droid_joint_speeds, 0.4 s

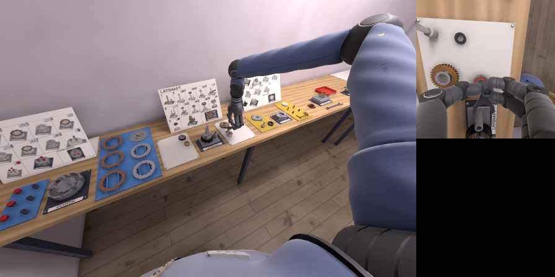R joints 109 36 -125 92 -71 17 -50, 810 -303 881, -9 -2 -100, -97 -23 10, 10, tips 0 -18 158, 15 13 159, -15 16 161. Torso joints 661. Camera 138 -20 1479, 70 -12 -71, -17 -99 0

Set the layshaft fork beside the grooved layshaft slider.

[0.00, -0.21, 0.11, 0.10, 0.00, 0.00, 0.15, 1.00, 0.000, 0.000, 0.000, 0.000, 0.000, 0.000, 0.000, 0.000, 0.000, -0.002]
